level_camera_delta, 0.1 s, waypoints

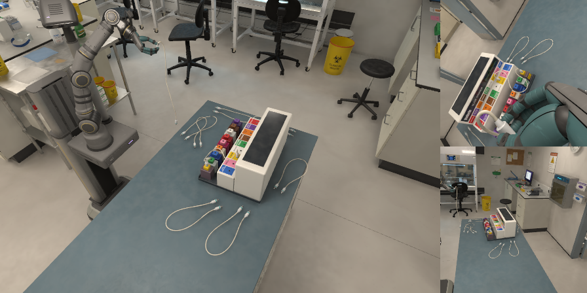R -300 569 1190, 92 29 25, 2 62 -78, 9, tips 12 29 104, 20 51 104, 5 50 105. Base. Camera 1977, -1 72 69, 100 1 0

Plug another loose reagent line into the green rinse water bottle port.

R500500502499501500491t502514495i499494498m500493497 B430546502
